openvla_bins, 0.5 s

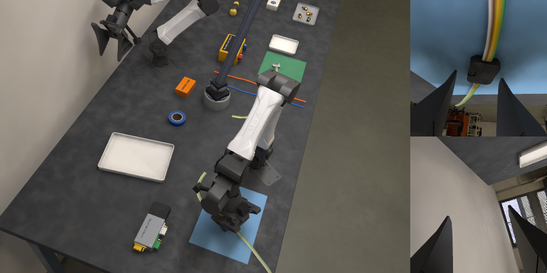R -341 -293 1374, -39 91 -14, 89 33 -31, 75. L 75 259 1139, 26 83 49, 73 -50 47, 56. Camera 1861, 9 -62 -78

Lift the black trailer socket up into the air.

128 128 128 128 128 128 255 130 130 129 128 128 128 163
